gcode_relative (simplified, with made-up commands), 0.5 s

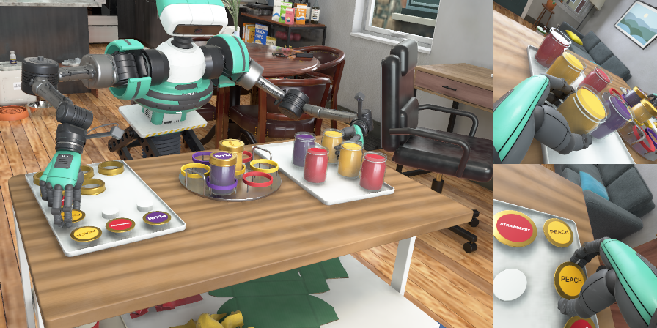R 592 -598 26, 1 -1 -100, 76 -65 1, 61, tips 15 9 124, 24 85 126, 6 85 125, -10 40 64, -21 39 58. L 640 209 57, -26 -93 -24, -96 27 -1, 59, tips 15 -10 125, 21 -85 125, 4 -85 125, -13 -85 122, -26 -80 109. Base. Camera 1612 -965 580, -71 60 -37, 63 77 6

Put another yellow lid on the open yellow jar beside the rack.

T1 G91 G1 X-4.8 Y16.6 Z13.4 A0.5 B0.0 C1.5 S57.9
T2 G91 G1 X0.9 Y0.7 Z32.6 A0.0 B0.0 C0.0 S44.6
